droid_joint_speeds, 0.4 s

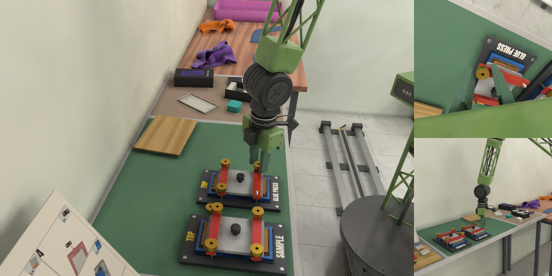R joints -2 46 118 1 16 -7, 756 30 867, 0 0 -100, -14 99 0, 33. Torso joints 708. Base. Camera 1140 674 1470, -29 -77 -57, -94 34 0

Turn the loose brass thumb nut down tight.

[0.00, 0.00, 0.00, 0.00, 0.01, -1.54, 0.69, 0.000, 0.000, 0.000, 0.000]
